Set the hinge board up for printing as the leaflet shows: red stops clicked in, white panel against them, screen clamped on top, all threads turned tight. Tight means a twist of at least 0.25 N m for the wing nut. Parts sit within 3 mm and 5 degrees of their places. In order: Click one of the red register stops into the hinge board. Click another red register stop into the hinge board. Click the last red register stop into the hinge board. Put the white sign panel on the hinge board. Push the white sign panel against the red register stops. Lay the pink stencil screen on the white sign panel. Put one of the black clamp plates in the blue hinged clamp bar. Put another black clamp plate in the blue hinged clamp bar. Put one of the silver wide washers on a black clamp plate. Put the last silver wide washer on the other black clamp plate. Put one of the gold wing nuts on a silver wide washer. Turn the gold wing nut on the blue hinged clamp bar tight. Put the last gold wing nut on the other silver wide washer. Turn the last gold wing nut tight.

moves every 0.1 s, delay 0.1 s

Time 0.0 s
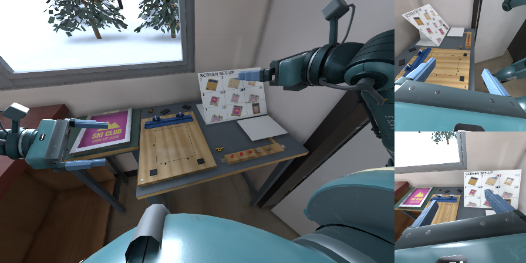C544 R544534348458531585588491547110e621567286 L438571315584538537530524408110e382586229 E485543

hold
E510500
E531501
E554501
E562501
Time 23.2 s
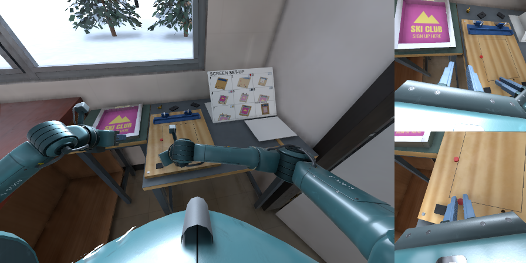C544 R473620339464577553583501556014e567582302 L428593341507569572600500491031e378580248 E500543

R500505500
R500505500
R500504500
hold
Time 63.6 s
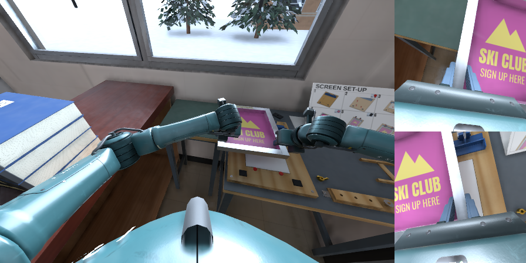C544 R587605339508583555598502483025e634548255 L530603352509583555598501482025e453572307 E500543

R530517473 L528517472e517496499
R525518478 L523518477
R521517482 L519517480501503498500e512503496
R516515486 L514513484e508499498
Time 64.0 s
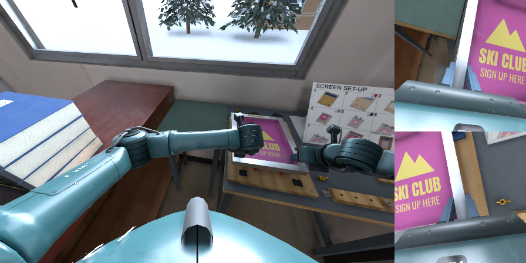C544 R599611327508582556598502482025e637544238 L542610340510583555598500482025e462570306 E500543

R512509492 L510508490e504496500
R507504496 L505503495
L502500498
R503499501500503499500 L501498499
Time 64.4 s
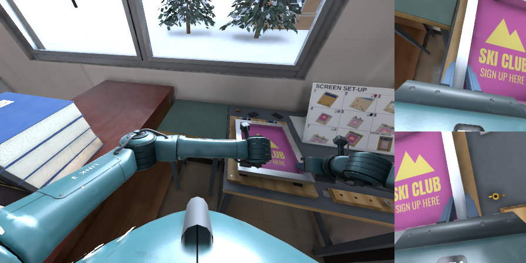C544 R603616322508583555598502482025e637542234 L547615335510583554598500481025e466570305 E500543

hold
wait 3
R504501501501505499500 L502500502502504499500
R505503500501506499500 L504503504502506499500
R504504501 L503504502
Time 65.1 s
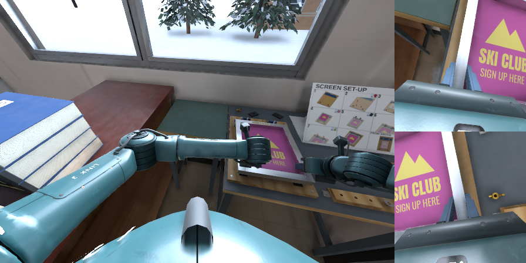C544 R603617322509583555598502481025e637542234 L547616336511583554598500480025e466570305 E500543

R503503502 L501503500
R503504502 L500504499
R503505501 L501505499
R503506501 L501505499
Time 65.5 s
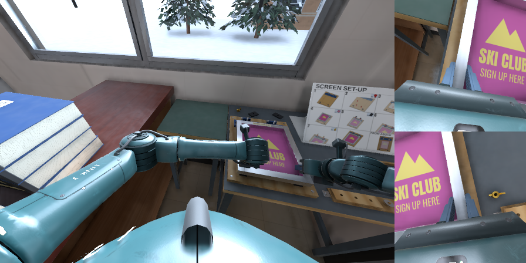C544 R604619322510583555598502479025e637543235 L548618337512583554598500479025e466571305 E500543

R503505502 L500504499
R503503502 L500503500
R503501503
R503501504 L501500502
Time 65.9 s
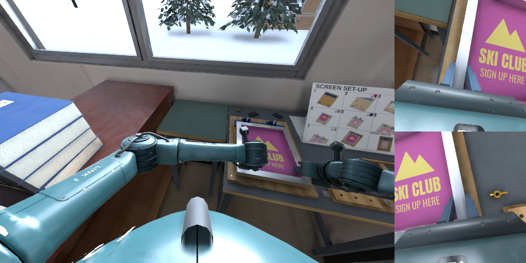C544 R604621322510582556598502479025e637543236 L548621337512583555598500478025e466572304 E500543

R504500505 L501499503
R504500505 L501499503
R504500505 L501499502
R503500504 L501499501
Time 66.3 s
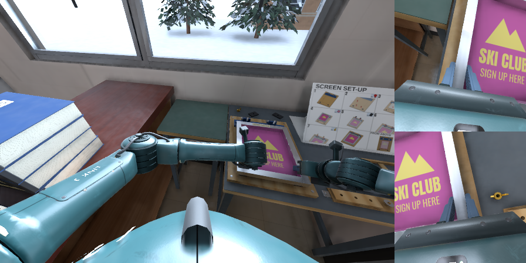C544 R604622323510582556598502479025e637544237 L548621338512583555598500478025e466572305 E500543

hold
hold
R500500500500500500500
hold
hold
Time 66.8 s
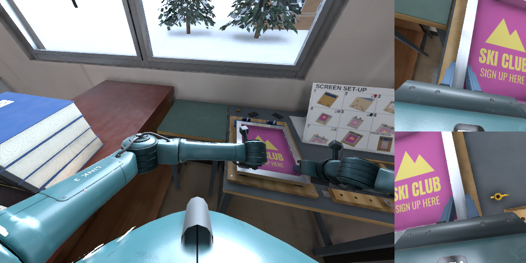C544 R604622323510582556598502479025e637544237 L548621338512583555598500478025e466572304 E500543

hold
R500500500
hold
hold
hold
R500500500500500500525 L501499500500502499525
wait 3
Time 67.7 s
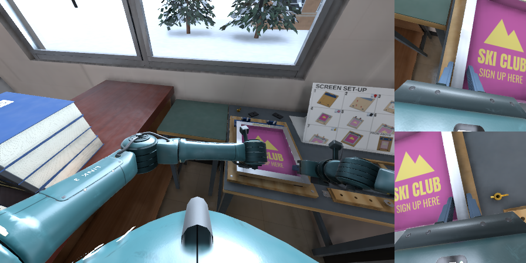C544 R604622323511582556598502479034e637544237 L548620338513582555597500477037e466572305 E500543

L499500500500501500500
L499500500
R500497500 L499499501
R502488502500503500500 L500491500
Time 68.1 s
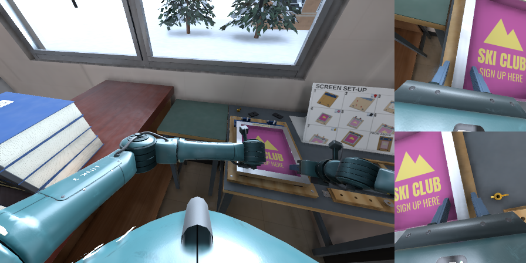C544 R604622323510582556598502479050e637544237 L548620338514582555597499476050e465572305 E500543

R504476502 L499481501
R509466497499503500500 L492470504
R512463491498504500500 L481464509501501500513
R514471488497504501500 L470467514
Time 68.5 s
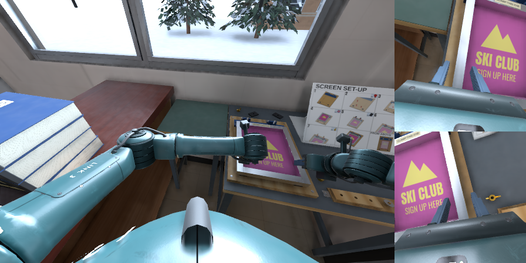C544 R606612323512583555597502475050e637542233 L547613339514582555597499476050e464568307 E500543

R515482487497504501500 L463474518501501500522
R517487486497505501500 L465480517501501500500
R519488482497506501500 L471484514501501500500
R522488477497507501500 L480490509500501500500
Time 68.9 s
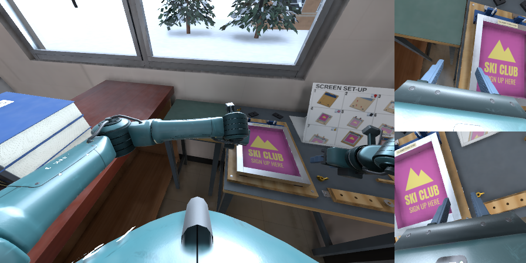C544 R613603317515585550595502469050e636538224 L533601346516581556597499474076e449563311 E500543

R522489475496508501500 L488493506500501500500
R517492479496507501500e494496480 L495497503
R513496482497505501500e495498481
R515498476497506502500
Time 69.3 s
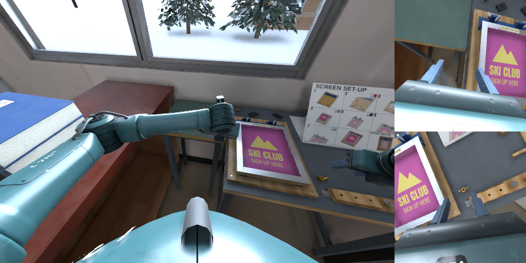C544 R621598308519588544591501459050e633535213 L527597349517581556596499473076e443561311 E500543

R518499470496508502500 L500500500
R516503470496508502500
R512505475497507502500
R509508477497506502500
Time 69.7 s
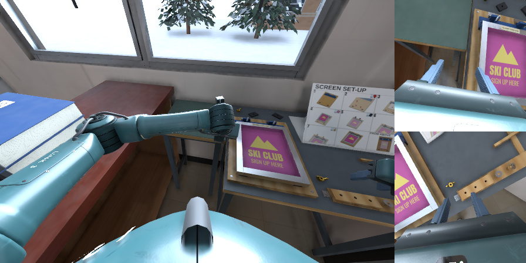C544 R628598296520590538586502450050e629533203 L527598349516581556596499473076e443561311 E500543

R508511476497506502500
R508516471497507502500e489496482
R507520468496507502500e489497483
R504518473497506502500
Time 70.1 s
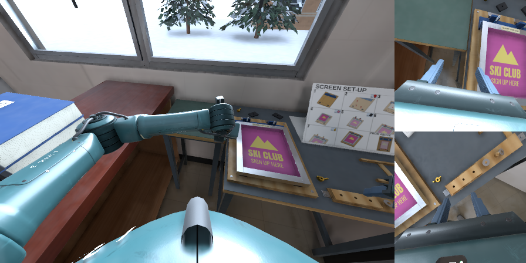C544 R632603285521592532581502441050e625530196 L527597349516581556596499473076e443561311 E500543

R501516479498505501500
R499520478497505501500
R496528472497506502500
R491537465497508503500
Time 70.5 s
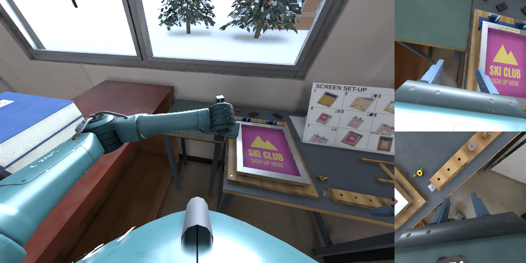C544 R633611275521594526576501435050e622528192 L527597349516581556596499473076e443561311 E500543

R487542461496509504500e495506490
R485539465497508503500
R487532473498506502500
R490522481498504502500
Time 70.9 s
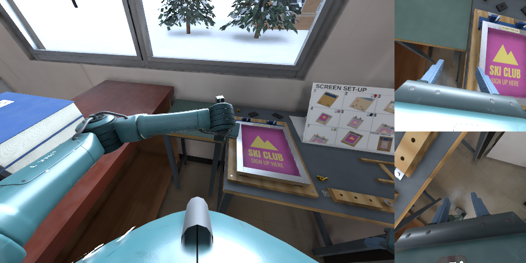C544 R628628260520596520567501426050e620531188 L527597349516581556596499473076e443561311 E500543

R494513488498503502500
R497506494
hold
hold
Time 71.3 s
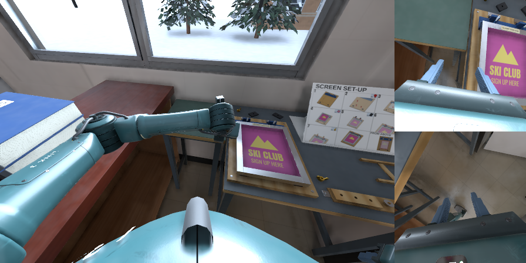C544 R625634254518597517564501423050e620533187 L527597349516581556596499473076e443561311 E500543

hold
B500498499
B501494495
B502489490
B502483484
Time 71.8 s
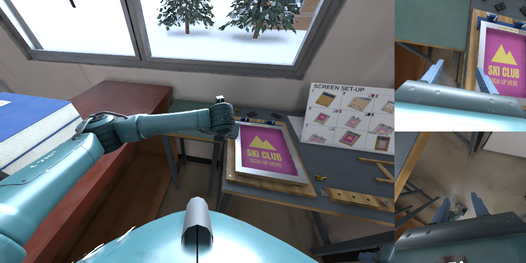C544 R625634254518597516564501423050e619533188 L527597349517581556596499473076e442561311 E500543

B502477480
B503473476
B503469473
B503467470
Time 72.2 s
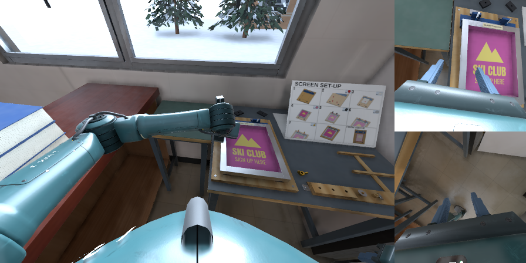C544 R625634254518597517564501423050e618533188 L527597349516581556596499473076e441561310 E500543

B503465469
B504464468
B504464468
B503465469
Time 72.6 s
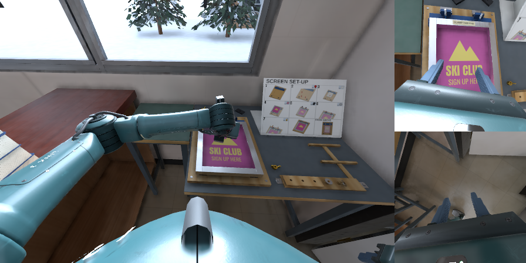C544 R625634254518597517564501423050e618533188 L527597349516581556596499473076e440561310 E500543

B503467471
R500500500 B503470473
B503475477
B502479481
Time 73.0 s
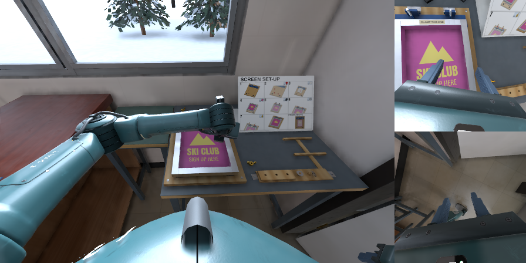C544 R625635254518597517564501423050e618533188 L526597349516581556596500473076e441561310 E500543

B502484486
B501489490
hold
B505496494
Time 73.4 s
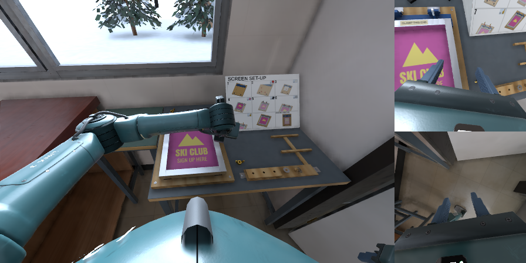C544 R625635254518597516564501423050e619533188 L526597349516581556596500473076e442561311 E500543

B514491484
B525482471
R501502501500500500500 L502501501500500500500 B534474460
B541468452
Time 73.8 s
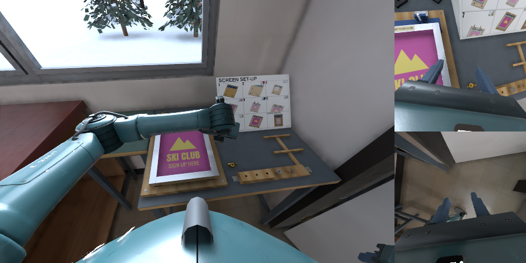C544 R625634254518597517564501423050e619533187 L527597349517581556596499473076e441561308 E500543

B544466448
B543466448
B540469452
B533474460
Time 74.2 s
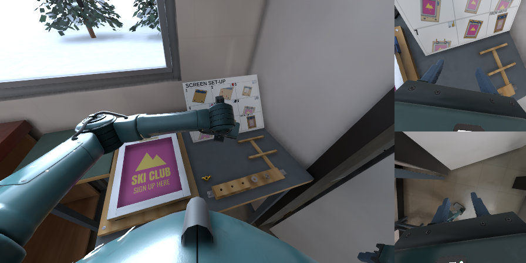C544 R625634254518597517564501423050e618533187 L526597348517581556596499473076e440561307 E500543

B524482471
B514490483
L499499499
hold
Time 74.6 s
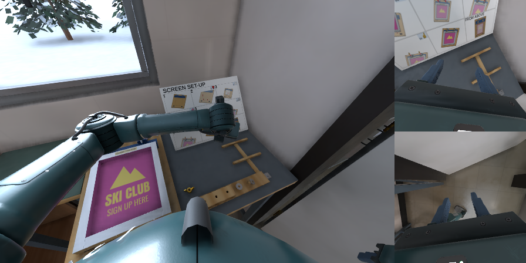C544 R624635254518597517564501423050e619533187 L526597348516581556596499473076e442561311 E500543

hold
hold
hold
hold
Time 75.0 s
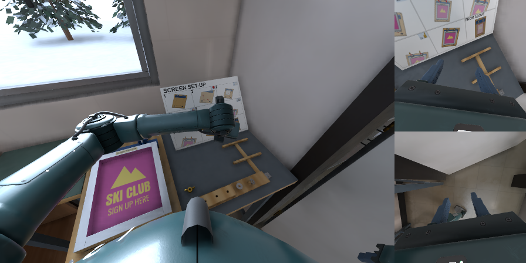C544 R625635254518597517564501423050e619533187 L527597349517581556596499473076e443561311 E500543

hold
L500490500
L500478500
L500466500
L499459501
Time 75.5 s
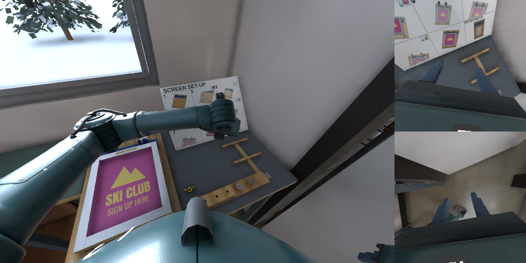C544 R625634254518597517564501423050e619533187 L526593349517581557596499473076e443559312 E500543

L493455504
L486456507
L475462513501501500500
L465469518
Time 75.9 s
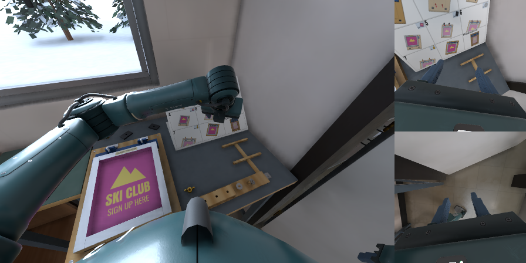C544 R625635254518597517564501423050e619533187 L523574350517581557596499473076e442550313 E500543

L455480522501501499500
L450491524502502499500
L446501526502502500500
L445507527502502500500
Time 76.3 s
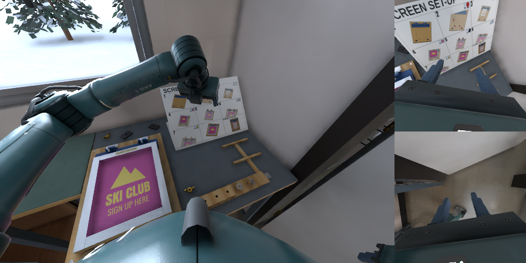C544 R625634254518597517564501423050e619533187 L505565359519579558595499470076e426547311 E500543

L444511527502502499500
L444514527
L444516527501502500500
L445518526502502500500
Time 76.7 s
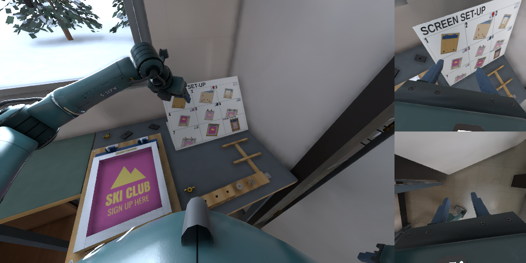C544 R625634254518597517564501423050e620533187 L481569371521578559595499468076e408551303 E500543

L447520525502502499500
L450524524502501499500
L455528522502501500500
L459533519501501500500
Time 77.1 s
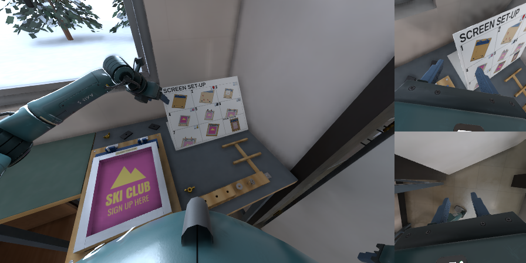C544 R625634254518597517564501423050e620533187 L459578382524576561594499465076e396556295 E500543

L465537516501501500500
L471541514501501500500
L479544510501501499500
L485545507
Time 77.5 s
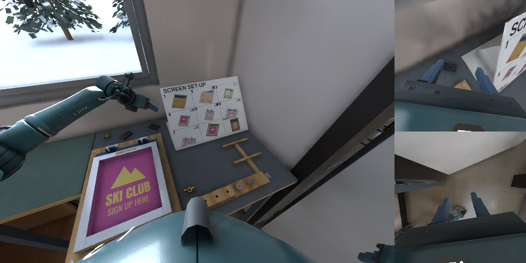C544 R625634254518597517564501423050e620533187 L443593389525575561593499463076e393562290 E500543

L491542504
L496538502
L498529500
L499519500
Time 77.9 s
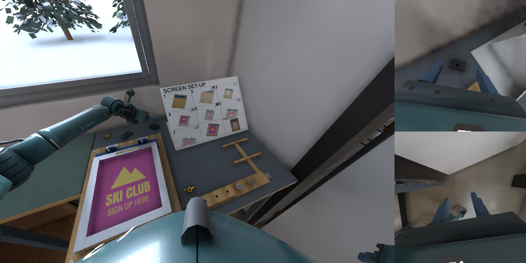C544 R625634254518597517564501423050e619533187 L439612391526574562593499463076e394568289 E500543

L500509500
hold
hold
hold
hold
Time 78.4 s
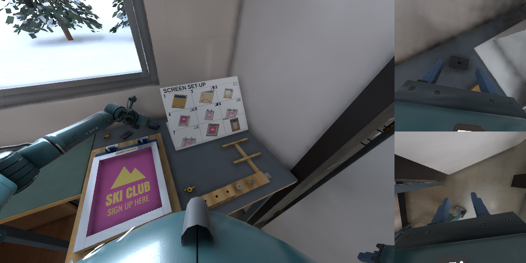C544 R625634254518597517564501423050e619533187 L438617391526574562593499463076e395570288 E500543

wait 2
L503505506
L505511512501500501500
L506517514
L505519514
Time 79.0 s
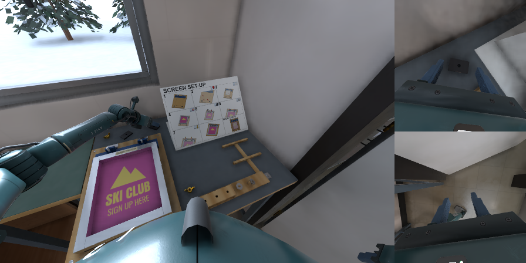C544 R625634254518597517564501423050e619533187 L440620395525574562593500463076e398571290 E500543

L504518509501500500500
L502513504
L500507500
L500502500
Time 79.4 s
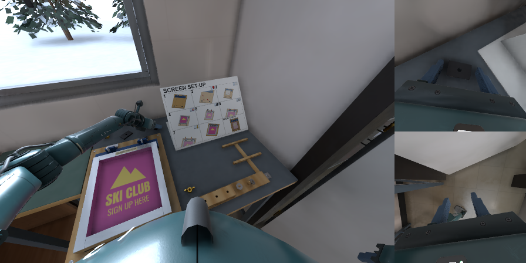C544 R625634254518597517564501423050e620533187 L441627398525574563593500463076e403574293 E500543

hold
L500500500500500500460
L500500500500500500460
L500500500500500500460
L500500500500500500460
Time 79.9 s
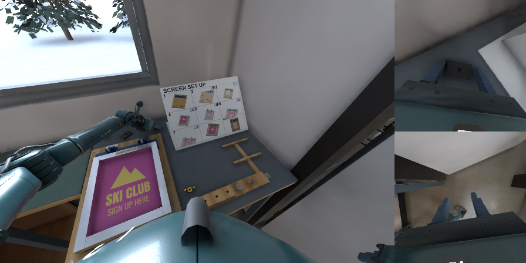C544 R625634254518597517564501423050e620533187 L441627398525574563593500463066e403575293 E500543

L500500500500500500460
L500500500500500500490
L500500500500500500490
L500500500500500500490
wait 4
L500490500
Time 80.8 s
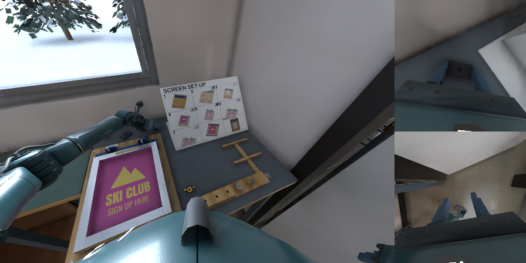C544 R625634254518597517564501423050e619533187 L441627398525574563593500463056e403575293 E500543

L500478497500502500500
L500467487500508500500
L499465473500516500500
L498469457500525500500
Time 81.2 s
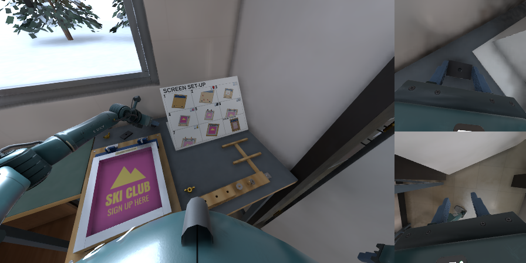C544 R625635254518597517564501423050e619533187 L441617394530574561589501455056e399572291 E500543

L498476445499532500500
L498481442499534500500
L498484446499532499500
L498489454500527499500
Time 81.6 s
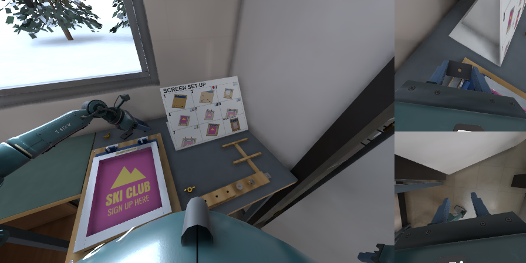C544 R625634254518597517564501423050e620533187 L440607372552574542561501421056e386567280 E500543

L498495463500522499500
L499503476499514500500
L500508488499507500500
L500507495500503500500
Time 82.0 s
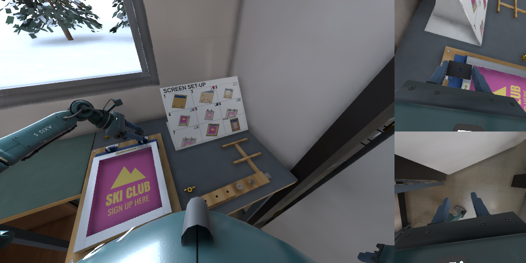C544 R625634254518597517564501423050e620533187 L439606358562574526538501408056e381565273 E500543

hold
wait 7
L500501500
L501503500500500499500
L501505500
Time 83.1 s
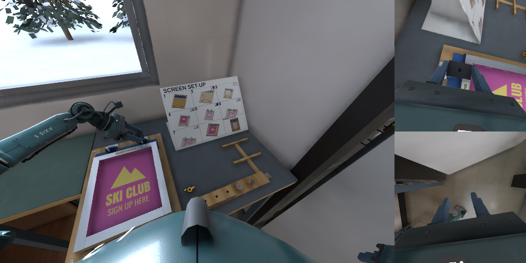C544 R625634254518597517564501423050e620533187 L439608357562574525537501407056e381566272 E500543

L500505500
L500504500501501500500
L500503500
L500503500500500500500
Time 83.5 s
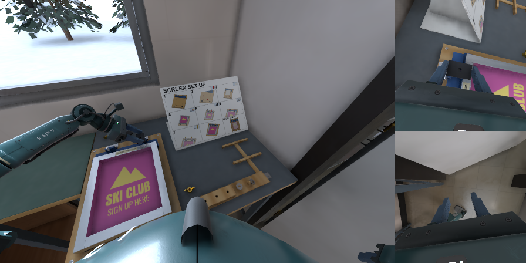C544 R625634254518597517564501423050e620533187 L440610357563574525536501407056e381567272 E500543

L500504499
L500505499
L499505500
L499505500
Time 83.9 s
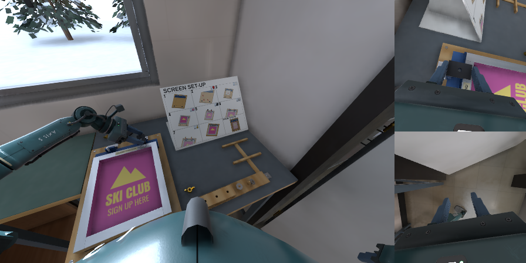C544 R625634254518597517564501423050e620533187 L440612357563574525536501407056e381567272 E500543

L500505500
L501506500
L500506500
L500505500
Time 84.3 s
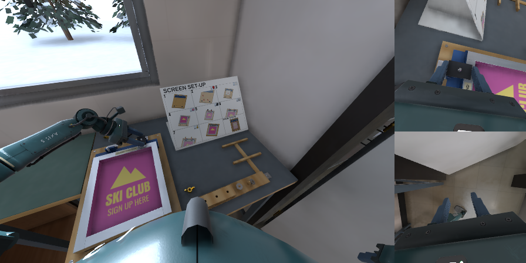C544 R625634254518597517564501423050e620533187 L440614357563574525536501407056e381568272 E500543

L500504500
L500503500
hold
hold
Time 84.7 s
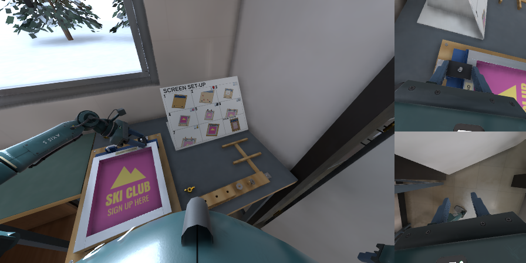C544 R625634254518597517564501423050e619533187 L440616358563573525536501407056e382569272 E500543

L500501499500500500512
hold
hold
hold
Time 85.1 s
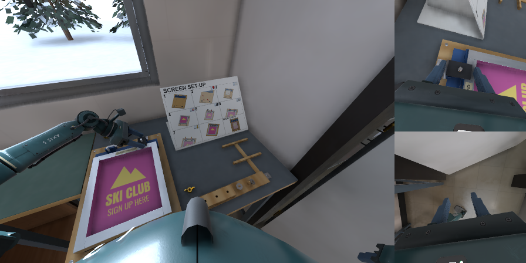C544 R625634254518597517564501423050e620533187 L439616357563573525536501407067e382569272 E500543

L500499500
L499491501
L496484503500497500488
L486484508500492500500
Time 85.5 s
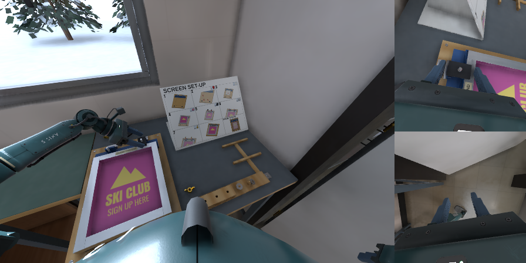C544 R625634254518597517564501423050e620533187 L439613358563573525537501407068e382569272 E500543

L474490514500486500500
L460501520499479500500e493491493
L453510524499475501500
L452513524500474501500
